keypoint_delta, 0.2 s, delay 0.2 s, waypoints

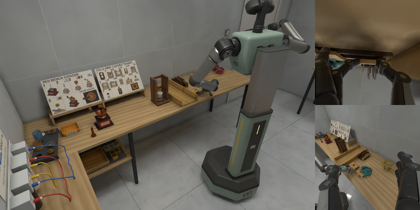R 851 429 1948, -91 34 23, 22 -6 97, 126, tips 0 -75 145, 23 74 147, 0 74 147, -23 74 147. L 422 952 1807, -39 69 61, -84 0 -54, 29, tips 0 25 144, 23 -86 141, 0 -22 146, -23 -89 140. Base. Camera 997, -2 52 85, 100 3 0

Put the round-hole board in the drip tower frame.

R500500500500501501500500501 L471412521512501507488501491t500470486i500506503m500542476r500499500 B500500500
